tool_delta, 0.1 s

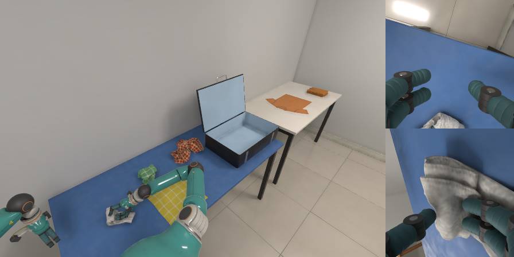R -451 974 583, -77 60 -21, 58 80 17, 28, tips 0 -24 145, 12 22 146, -12 21 146. L -611 808 390, 0 100 1, -81 0 58, 40, tips 0 29 146, 12 -28 146, -12 -28 146. Base. Camera 1011, -1 56 83, 100 1 0

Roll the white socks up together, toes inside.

R499501486475500500517t500497500i500514501m500515501 L500500500500500500501t500500500i500500500m500500500 B500500500
